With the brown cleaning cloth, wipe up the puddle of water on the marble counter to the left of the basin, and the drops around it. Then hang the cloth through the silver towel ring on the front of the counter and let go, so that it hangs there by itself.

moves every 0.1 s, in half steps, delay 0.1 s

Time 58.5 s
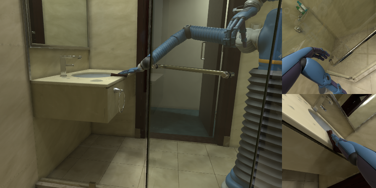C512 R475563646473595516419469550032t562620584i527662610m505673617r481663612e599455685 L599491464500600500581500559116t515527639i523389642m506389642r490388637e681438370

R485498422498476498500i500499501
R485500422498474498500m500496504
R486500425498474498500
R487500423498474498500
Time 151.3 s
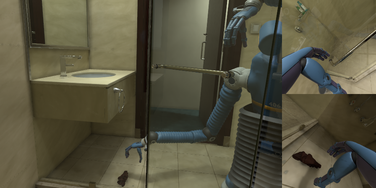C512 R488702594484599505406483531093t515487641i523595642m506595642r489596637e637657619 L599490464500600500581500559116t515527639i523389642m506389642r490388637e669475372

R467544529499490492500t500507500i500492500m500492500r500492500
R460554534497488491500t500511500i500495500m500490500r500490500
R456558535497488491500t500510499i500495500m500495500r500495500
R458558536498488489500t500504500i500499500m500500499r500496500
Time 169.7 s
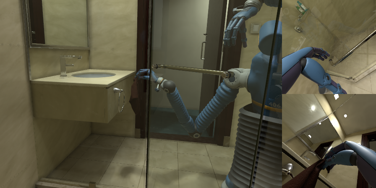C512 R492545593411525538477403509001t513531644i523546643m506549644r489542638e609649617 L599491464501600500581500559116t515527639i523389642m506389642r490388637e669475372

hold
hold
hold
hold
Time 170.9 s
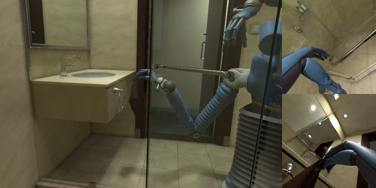C512 R492545593411525538477403509001t513531644i523546643m506549644r489542638e609649617 L599491464501600500581500559116t515527639i523389642m506389642r490388637e669475372

R555426475499488496500e455462539
R564410468497486493500e437450536
R545420471497486491500
R485446479497486491500
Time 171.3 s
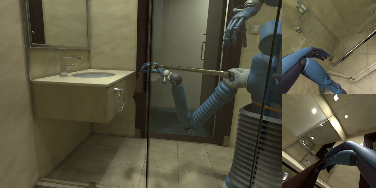C512 R502532588409529530473404509001t513531644i523547643m506549644r489542638e601643623 L599490464500600500581500559116t515527639i523389642m506389642r490388637e669475372

R423476489497488493500
R390494494499490496500e455470501
R393506494498492498500e467478501
R432542497e514516490
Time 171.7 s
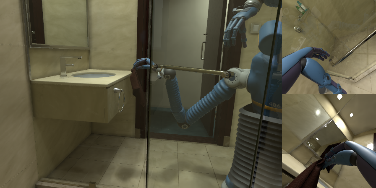C512 R483529585408534522467406508001t513531644i523547643m506549644r489542638e587633625 L599491464501600500581500559116t515527639i523389642m506389642r490388637e669475372

R470584499e564554478
R489608502e589570474
R493604503e588564472
R490584500
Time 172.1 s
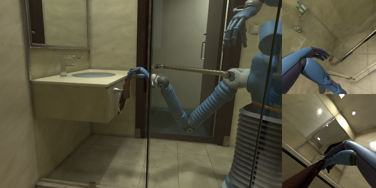C512 R478547585408534521467406508001t513531644i523547643m506549644r489542638e597641622 L599491464500600500581500559116t515527639i523389642m506389642r490388637e669475372

R488554500
R494526501 L504498501
hold
hold
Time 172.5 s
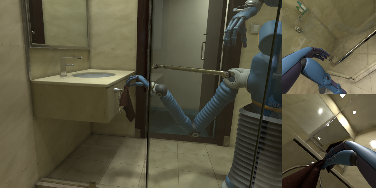C512 R476558585408534521467406508001t513531644i523547643m506549644r489542638e607648618 L599491464500600500581500559116t515527639i523389642m506389642r490388637e669475372

hold
hold
hold
hold
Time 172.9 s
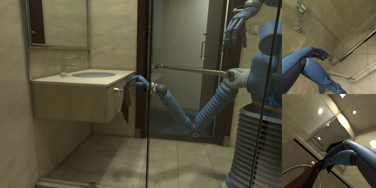C512 R476558585408534521467406508001t513531644i523547643m506549644r489542638e607648618 L599491464501600500581500559116t515527639i523389642m506389642r490388637e669475372

hold
hold
hold
hold
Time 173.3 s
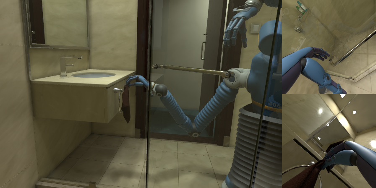C512 R476558585408534521467406508001t513531644i523547643m506549644r489542638e607648618 L599491464501600500581500559116t515527639i523389642m506389642r490388637e669475372

hold
hold
hold
hold
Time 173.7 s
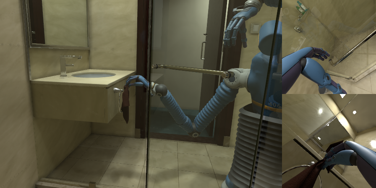C512 R476558585408534521467406508001t513531644i523547643m506549644r489542638e607648618 L599491464501600500581500559116t515527639i523389642m506389642r490388637e669475372

hold
hold
hold
hold
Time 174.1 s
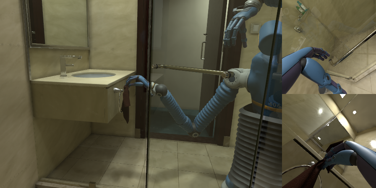C512 R476558585408534521467406508001t513531644i523547643m506549644r489542638e607648618 L599491464501600500581500559116t515527639i523389642m506389642r490388637e669475372

hold
hold
hold
hold
